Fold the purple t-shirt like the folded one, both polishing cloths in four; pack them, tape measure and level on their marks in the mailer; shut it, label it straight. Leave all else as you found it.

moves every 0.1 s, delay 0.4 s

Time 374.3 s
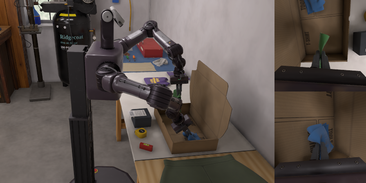C525 R587709552554582517581443514003e529610479 L577670609510599493401510499004e528579671

R486504497497500510500e505497508
R486504497498500509500e504495507
R485503497498500508500e503498505
R484502497498500507500e502500503
R484501497499500506500e502500502
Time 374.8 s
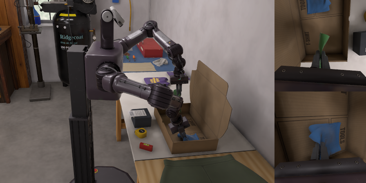C525 R580712551538591514590460516003e531609481 L577671609511599493401510499004e528579671

R486500497499500506500
R489501497498500506500
R492500499499500505500
R495500499499500503500
hold
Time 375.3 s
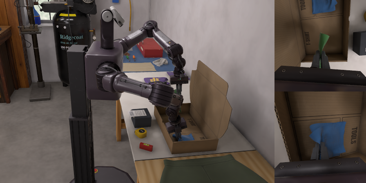C525 R572714550526596512595472517003e531608482 L577671609510599493401510499004e528579671

R499499500
hold
hold
hold
hold
hold
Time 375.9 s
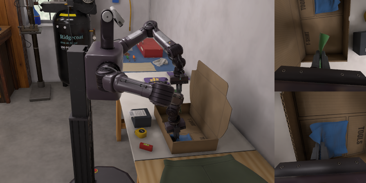C525 R570714549521597510596477517003e532608483 L577670609511599493401510499004e528579671

hold
hold
hold
hold
hold
hold
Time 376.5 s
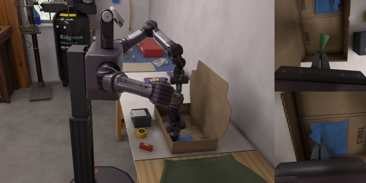C525 R570714549521597510596477517003e532608483 L577670609511599493401510499004e528579671

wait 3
R497500499500500503500
R494501499499500505500
R493502499499500506500
R494502499499500505510
R496501499499500503505
R498500500500500501511 L499499500500501500500
R501499500500500500500 L499499499499507499500
R502499500500500500509 L499499497499512498500
